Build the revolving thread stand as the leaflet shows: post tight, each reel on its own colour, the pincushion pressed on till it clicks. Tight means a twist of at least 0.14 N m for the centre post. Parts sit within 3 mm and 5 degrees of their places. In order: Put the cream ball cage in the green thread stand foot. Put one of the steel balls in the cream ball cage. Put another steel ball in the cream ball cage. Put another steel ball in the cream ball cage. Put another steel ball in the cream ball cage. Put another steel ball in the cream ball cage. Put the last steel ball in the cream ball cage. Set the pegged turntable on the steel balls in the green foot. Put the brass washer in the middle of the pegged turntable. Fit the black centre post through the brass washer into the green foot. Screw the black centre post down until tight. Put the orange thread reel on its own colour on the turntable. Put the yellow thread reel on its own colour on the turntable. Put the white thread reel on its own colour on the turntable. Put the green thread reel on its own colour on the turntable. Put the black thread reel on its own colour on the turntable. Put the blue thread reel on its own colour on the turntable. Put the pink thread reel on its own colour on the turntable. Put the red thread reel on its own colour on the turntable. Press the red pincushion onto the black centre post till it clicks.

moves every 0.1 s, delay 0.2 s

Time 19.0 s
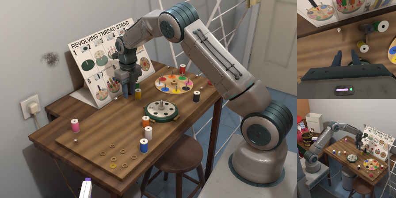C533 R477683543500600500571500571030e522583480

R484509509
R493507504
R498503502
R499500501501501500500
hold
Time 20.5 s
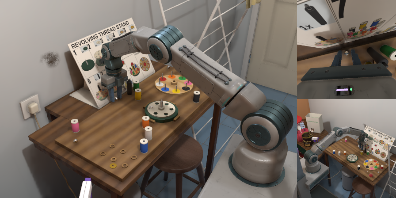C533 R464693550500600500571500570030e515601487

hold
hold
hold
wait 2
R502490499
R505479498
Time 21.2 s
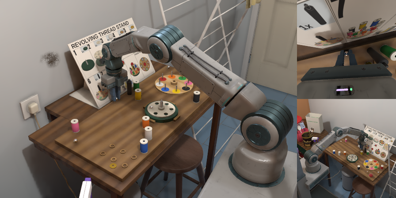C533 R463693550499600500571500570014e515601487

R516471495500501500500
R528469492499502499500e512464486
R541474488499504499500
R549484484500505500500
R553494483500505500500
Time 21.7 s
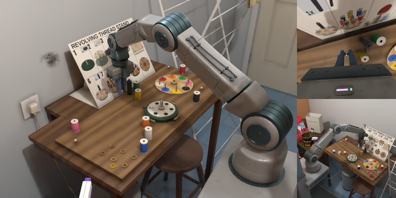C533 R472681548500600500573500568014e519589483

R553500484499505499500
R550507485499505499500
R546513485500505499500
R534518489500504500500
R520520493
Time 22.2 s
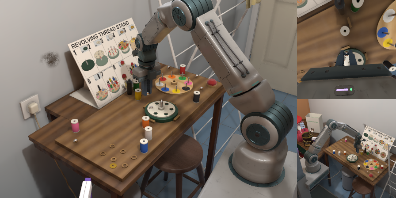C533 R500680539500600500579500561014e531570476

R509517497
R504512499500501499500
R501507500
R500502500500500500500
hold
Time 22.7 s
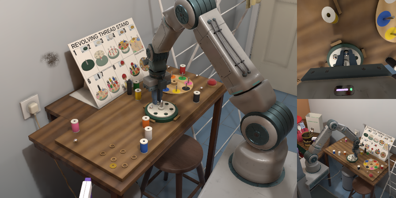C533 R509689537500600500581500558014e533569478

R500500500
hold
hold
hold
R500500500500500500510
hold
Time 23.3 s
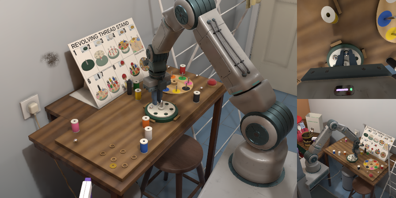C533 R508689537500600500581500558014e533570478

hold
hold
R501495501
R504488502
R512483508500500500506
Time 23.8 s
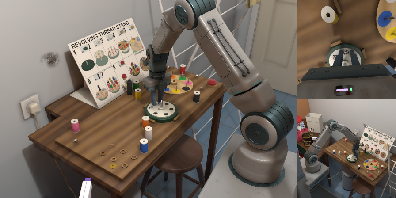C533 R508689537500600500581500558024e533570478

R523482516
R533485523
R539492526500501500500
R541498528
R542501528500501500500
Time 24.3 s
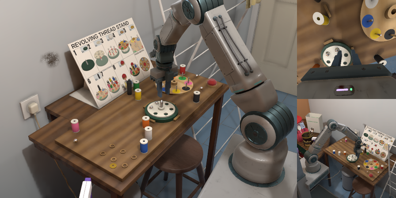C533 R518681543500600500581500558030e540566479

R542503528
R541504528500501500500
R541505528
R542506528500501500500
R539507526500501500500e514514520
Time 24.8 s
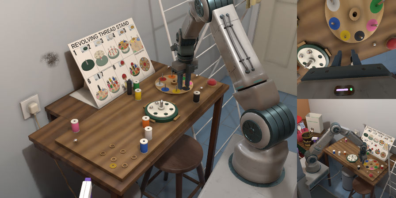C533 R540682559500600500582500557030e550569490

R533508522500501500500
R523508516
R515508511
R507507505
R502503502
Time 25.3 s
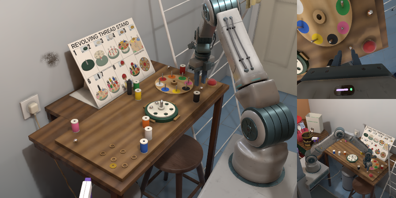C533 R559686572500600499583501556030e557576500

hold
hold
hold
hold
R500507501
R500513502
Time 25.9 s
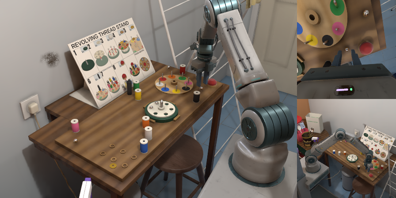C533 R561687574500600500583500556030e558578502

R500514502
R500510501
R500506500
hold
hold
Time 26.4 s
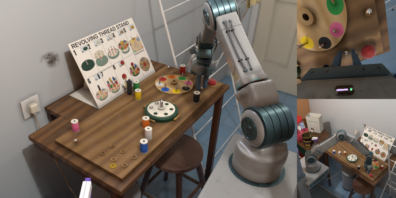C533 R561693574500600500583500556030e558581504

R500499500500501500470
R500500500
hold
hold
hold
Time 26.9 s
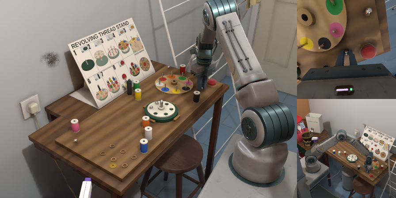C533 R561693574500600500584500555014e558581504

hold
R495493495
R488487489
R477485479500504500500
R467487471500509500500
R461490465500513499500
R459492463500515499500
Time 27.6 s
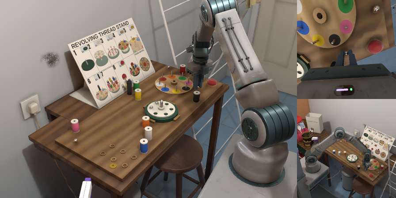C533 R554688568500600500586500551014e555577500

R459494463500516500500
R459496464500516500500
R460499465500515500500
R462501466500514500500
R470504473500511500500
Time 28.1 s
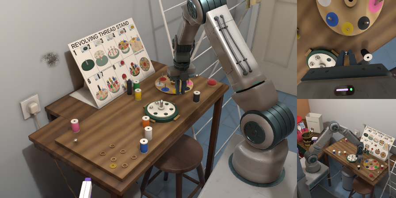C533 R532685548500600500597500525014e542568484

R478507480500507500500
R487510489
R494509494499501501500
R498505498
R500501500500500500500
